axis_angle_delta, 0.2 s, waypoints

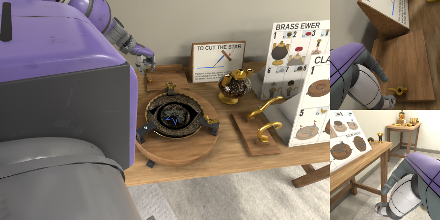R 440 -237 105, 34 50 -79, 93 -31 21, 8, tips 15 30 124, 16 63 126, 6 43 74, -10 40 66. L 394 592 72, 0 -1 -100, -100 4 0, 16, tips 15 -25 124, 15 -69 126, 6 -43 74, -10 -40 66. Base. Head 56 50. Camera 138 64 483, 36 53 -77, 83 -56 0

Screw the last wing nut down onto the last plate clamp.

right position: 0.0 0.0 0.0; gripper: 0.9; thumb: 0.0 0.0 0.0; index: 0.0 0.0 0.0; middle: 0.0 0.0 0.0; ring: 0.0 0.0 -0.1
left position: 0.1 -0.1 0.0; rotation: 0.87 -0.36 -0.34 0.2; thumb: 0.0 0.0 0.0; index: 0.0 0.0 0.0; middle: -0.1 0.0 0.0; ring: 0.0 0.0 0.0
base: 0.0 0.0 0.0
